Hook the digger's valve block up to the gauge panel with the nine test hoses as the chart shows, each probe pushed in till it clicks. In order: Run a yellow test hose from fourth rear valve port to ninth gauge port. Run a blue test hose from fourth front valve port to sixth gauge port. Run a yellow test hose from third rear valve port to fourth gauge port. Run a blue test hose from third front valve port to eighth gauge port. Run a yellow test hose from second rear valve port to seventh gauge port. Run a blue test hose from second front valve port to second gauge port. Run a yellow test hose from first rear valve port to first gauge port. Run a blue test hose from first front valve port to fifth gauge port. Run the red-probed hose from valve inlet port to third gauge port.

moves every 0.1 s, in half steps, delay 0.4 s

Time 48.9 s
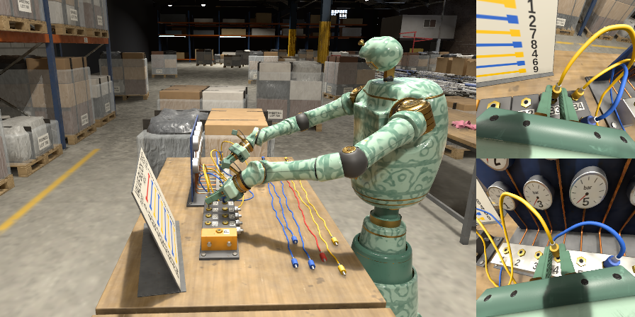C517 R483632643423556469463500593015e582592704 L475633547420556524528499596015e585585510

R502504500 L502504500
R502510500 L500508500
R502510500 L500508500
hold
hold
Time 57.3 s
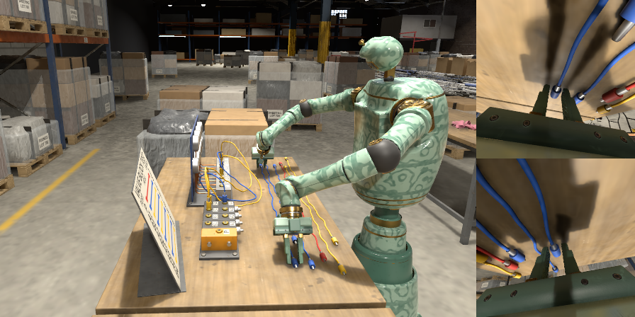C517 R533654718498582557400500496023e589578723 L542654483503582442600500505024e599574490

hold
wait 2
R501482496496502501500 L501478506505498503500
R502460491489506506500 L500454512509494506500
R501436485482512512500 L498426523517488513500
R502422479476516515500 L498412533524482518500e529452472
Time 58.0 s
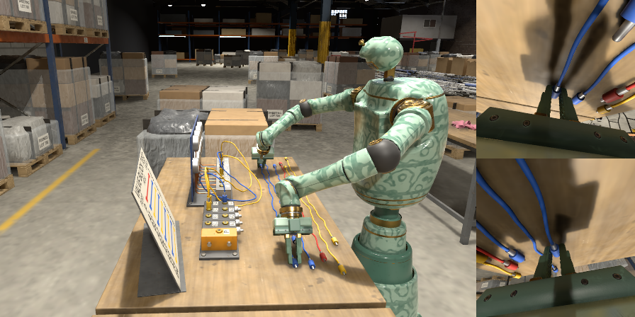C517 R533654718497582557400500496015e589578723 L542654483503582442600500505015e599574490

R501416475473520518500 L498406541526480519500
R501414475471520518500 L497410549526480519500
R499416476471520518500 L497416556526480519500
R499416474471518518500 L498422564526480519500
R498418470472518516500 L496430572526482519500
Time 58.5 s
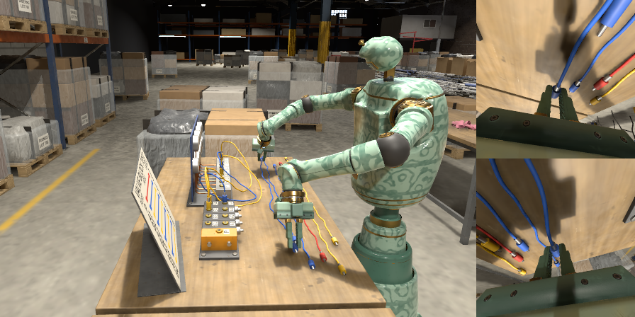C517 R533640714494589545401491506015e594570730 L542638488499589454598509515015e605564483

R495420466472518516500 L495438578526482519500
R486424462471520518500 L494446585526482519500
R478430461471520518500 L491452587527480521500
R460440463473518518500e493480495 L483456589527480521500
R442448466473518518500 L474458587528482519500
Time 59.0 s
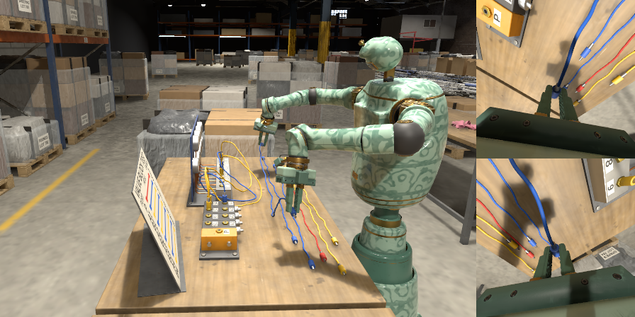C517 R533618707485596523406479527015e601562736 L541618505488596475591521535015e609558481

R429458473471518518500 L459460579528482519500
R424468478471518520500 L445464572526482519500
R419474483473518520500 L433466562527482521500
R415478484473518520500 L423468552527482521500
R416482486471520520500 L414472539527482521500e470502522
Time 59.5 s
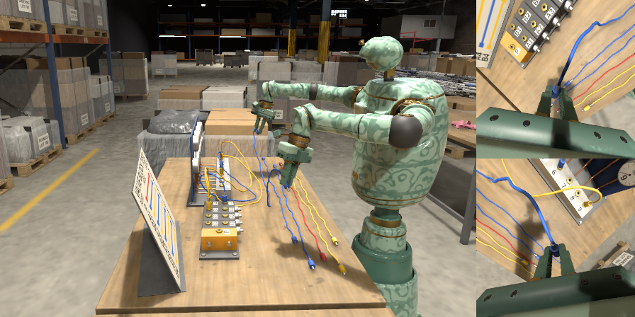C517 R523602698472596502416474548015e599558734 L536606528473596495579526556015e605555483

R416484486471520520500 L408476530527480523500e470502524
R416486488473518520500 L405478525527480523500e469510527
R416486488473518520500 L404480521525482524500
R415494490473520520500 L404484519525482522500
R417504492473520520500 L403490517527480521500
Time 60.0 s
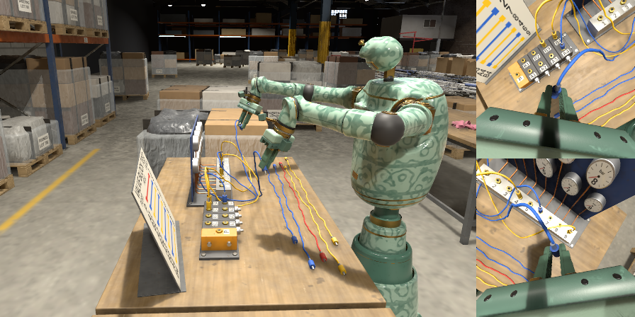C517 R501596693455588485431477568015e591560728 L517598542456589511563523574015e596555490

R438534496471520520500 L412512509527480523500
R463564499473520520500 L427538500525480524500
R488582500475518519500e522552516 L456566496523482522500
R502584500477514517500 L487588496520484519500
R513582502480512514500 L507594496517486515500
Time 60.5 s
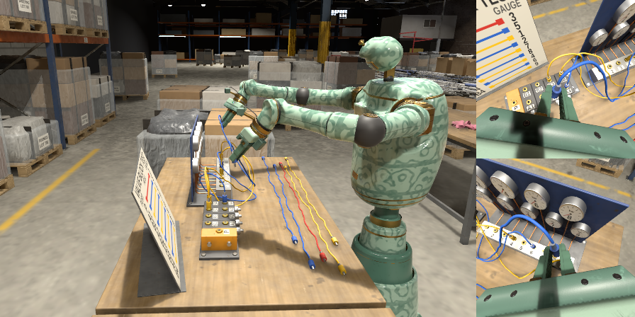C517 R479594690438574473447486583015e584566720 L492595548438575521546513588015e587560499

R519576502486510511500 L516586497514490511500
R520564500491506506500 L518574500510494508500
R520552500494504503500 L520562500
R518540500 L520544500502498502500
R515530501 L516530499e509512496
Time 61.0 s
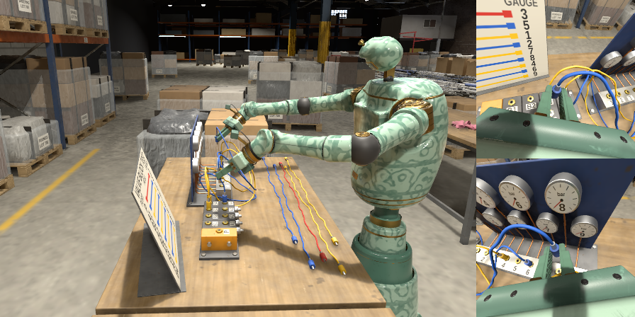C517 R477615691425558469460497592015e590579723 L485614548423559524531502595015e590576498

R509516502 L510516500
R504504501
hold
hold
R498514500 L498514500498498500500
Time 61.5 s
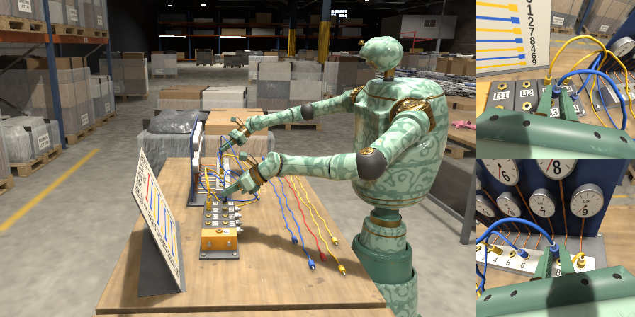C517 R481626691422555469463500593015e593583725 L489627548421556524529499596015e594582497

R496528499498498500500 L496530499
R498530498 L498532498
R498520500500500500500 L500520500
R502510502 L502510500
R504504501 L504504499
